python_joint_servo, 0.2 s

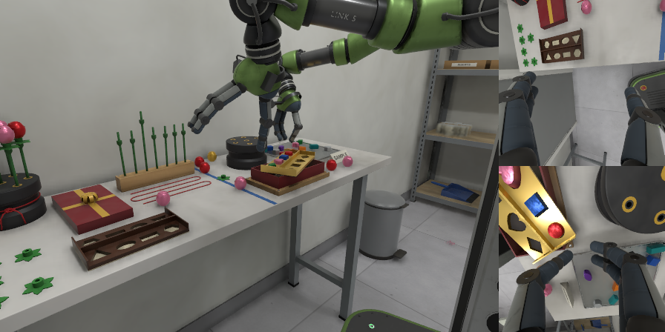R joints -9 17 61 22 -112 32, 490 -116 104, 1 2 -100, 93 -37 0, 25, tips 0 -22 145, 12 20 146, -12 21 147. L joints 29 -14 116 20 -109 33, 390 352 211, 38 23 -90, -41 -83 -38, 126, tips 0 75 145, 12 -74 147, -12 -74 147. Torso joints 837. Base. Camera 63 819 334, 50 -81 -31, -85 -52 -1
right.servo_j([-0.155, 0.305, 1.068, 0.376, -1.959, 0.559])
right.gripper.move(0.025)
right.move_thumb(0.000, -0.022, 0.145)
right.move_index(0.012, 0.020, 0.146)
right.move_middle(-0.012, 0.021, 0.147)
left.servo_j([0.502, -0.249, 2.022, 0.354, -1.908, 0.574])
left.gripper.move(0.126)
left.move_thumb(0.000, 0.075, 0.145)
left.move_index(0.012, -0.074, 0.147)
left.move_middle(-0.012, -0.074, 0.147)
torso.move(0.837)
base.move(0.000, 0.000, 0.000)

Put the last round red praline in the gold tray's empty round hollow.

right.servo_j([-0.088, 0.295, 1.079, 0.521, -1.869, 0.831])
right.gripper.move(0.026)
left.servo_j([0.502, -0.250, 2.024, 0.354, -1.908, 0.573])
